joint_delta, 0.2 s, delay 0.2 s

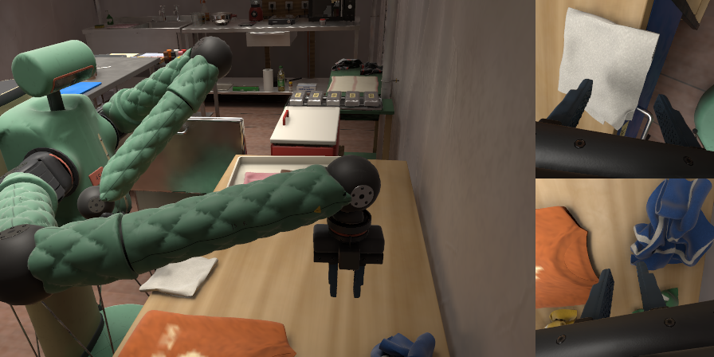R joints 114 57 -105 76 101 -98 -72, 857 -570 222, 0 0 -100, 100 0 0, 29. L joints 122 -16 -104 126 -103 78 49, 375 -283 40, 55 -6 -83, -83 8 -55, 75. Torso joints 508. Base. Camera 799 -1165 746, -10 88 -46, 99 9 -4

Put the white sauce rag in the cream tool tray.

R500500500501500500500500 L432515523500473571482500 B500500500
